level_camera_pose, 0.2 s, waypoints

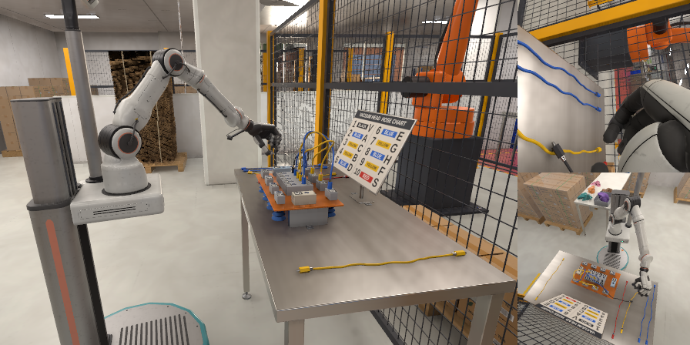R 84 354 1570, 59 76 -27, 51 -10 85, 16, tips 24 40 154, 25 94 157, 9 62 105, -14 57 93, -30 56 85. Base. Camera 1368, 0 28 96, 100 1 0
R521589643559576473551490585016t500500500i500500500m500500500r500500500l500500500 B500500500

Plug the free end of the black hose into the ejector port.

R529593644548583471564489576017m500500499r500500499l501500499
